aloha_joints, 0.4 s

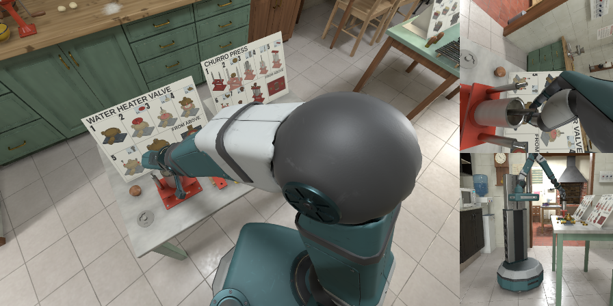R joints -72 20 125 -8 -37, 228 493 1035, 40 8 -91, -18 98 0, 0, tips 16 35 124, 17 56 126, 7 45 63. Torso joints 709. Base. Head 19 60. Camera 3 195 1644, 47 17 -87, 33 -94 0
[-1.257, 0.348, 2.177, -0.140, -0.638, 0.00, 0.016, 0.035, 0.124, 0.017, 0.056, 0.126, 0.007, 0.045, 0.063, 0.709, 0.000, 0.000, 0.000, 0.339, 1.048]

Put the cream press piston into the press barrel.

[-1.259, 0.349, 2.177, -0.140, -0.637, 0.11, 0.016, 0.027, 0.124, 0.016, 0.066, 0.125, 0.007, 0.045, 0.065, 0.708, 0.000, 0.000, 0.000, 0.339, 1.048]
